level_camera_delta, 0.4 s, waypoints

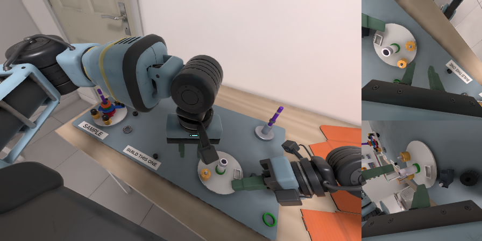R 139 368 127, -77 63 10, 63 77 -8, 0. L 26 339 201, 0 100 0, -100 0 2, 33. Base. Head 22 47. Camera 414, 0 73 68, 100 0 0

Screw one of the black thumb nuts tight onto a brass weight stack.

R500501500500500500501 L386502615500456500500 B500500500 E499500
